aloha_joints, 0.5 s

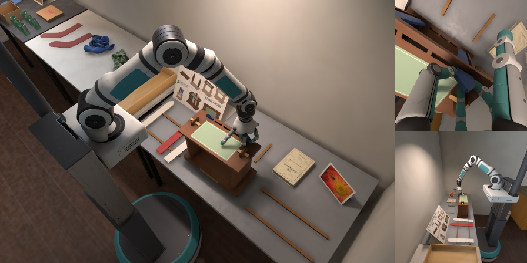R joints 36 51 96 -1 33 73, 509 -330 302, 0 -1 -100, -31 -95 2, 35, tips 0 -27 147, 100 -32 140, 18 26 148, -10 14 143, -100 -32 140. Torso joints 972. Base. Camera -127 -747 1365, 39 46 -79, 67 -73 -9
[0.628, 0.892, 1.668, -0.026, 0.575, 1.278, 0.22, 0.000, -0.027, 0.147, 0.100, -0.032, 0.140, 0.018, 0.026, 0.148, -0.010, 0.014, 0.143, -0.100, -0.032, 0.140, 0.972, 0.000, 0.000, 0.000]

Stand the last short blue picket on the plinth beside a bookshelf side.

[0.628, 0.908, 1.661, -0.027, 0.565, 1.279, 0.20, 0.000, -0.028, 0.147, 0.100, -0.032, 0.140, 0.018, 0.027, 0.147, -0.011, 0.014, 0.143, -0.100, -0.032, 0.140, 0.972, 0.000, 0.000, 0.000]
